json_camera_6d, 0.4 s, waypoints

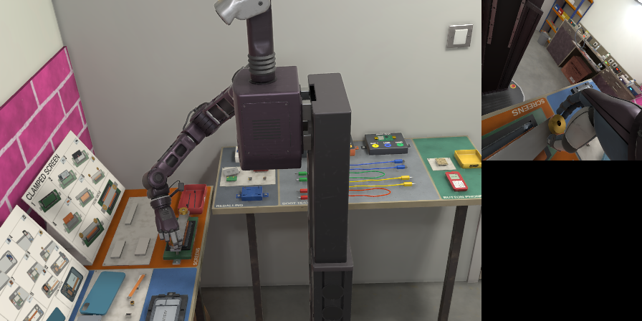R -203 250 1595, 7 86 51, 37 45 -81, 34, tips 12 16 104, 20 62 105, 6 62 106, -9 34 51, -18 33 47. Base. Camera 1072, -8 -86 -51
{"arm": {"position": [-0.203, 0.250, 1.595], "rotation": [0.925, -0.249, 0.286, 0.372, 0.450, -0.812], "gripper": 0.034, "thumb": [0.012, 0.016, 0.104], "index": [0.020, 0.062, 0.105], "middle": [0.006, 0.062, 0.106], "ring": [-0.009, 0.034, 0.051], "little": [-0.018, 0.033, 0.047]}, "base": [0.000, 0.000, 0.000]}

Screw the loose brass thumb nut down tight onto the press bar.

{"arm": {"position": [-0.201, 0.251, 1.593], "rotation": [0.925, -0.249, 0.286, 0.372, 0.451, -0.811], "gripper": 0.034, "thumb": [0.012, 0.016, 0.104], "index": [0.020, 0.062, 0.105], "middle": [0.006, 0.062, 0.105], "ring": [-0.009, 0.034, 0.054], "little": [-0.018, 0.034, 0.049]}, "base": [0.000, 0.000, 0.000]}
